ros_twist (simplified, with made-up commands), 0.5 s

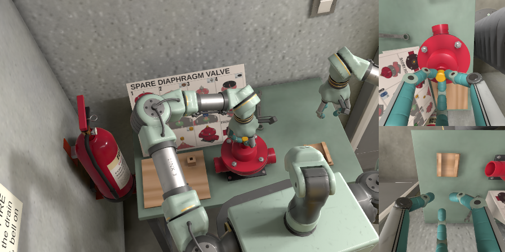R 434 -348 200, 0 0 -100, 63 78 0, 34, tips 0 -26 147, 22 13 147, -22 13 146. L 431 -41 191, 6 -6 -100, -97 -22 -5, 13, tips 0 13 144, 14 -10 146, -11 -6 145. Camera -220 238 1307, 57 -9 -82, -29 -95 -10

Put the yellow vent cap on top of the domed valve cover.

right_twist: {linear: {x: 0.000, y: 0.000, z: 0.000}, angular: {x: 0.00, y: 0.00, z: 0.00}}
right_gripper: {position: 0.034}
right_thumb: {thumb_x: 0.000, thumb_y: 0.000, thumb_z: 0.000}
right_index: {index_x: 0.000, index_y: 0.000, index_z: 0.000}
right_middle: {middle_x: 0.000, middle_y: 0.000, middle_z: 0.000}
left_twist: {linear: {x: 0.001, y: -0.001, z: -0.013}, angular: {x: 0.00, y: 0.00, z: 0.00}}
left_gripper: {position: 0.026}
left_thumb: {thumb_x: 0.000, thumb_y: 0.000, thumb_z: 0.000}
left_index: {index_x: 0.000, index_y: 0.000, index_z: 0.000}
left_middle: {middle_x: 0.000, middle_y: 0.000, middle_z: 0.000}
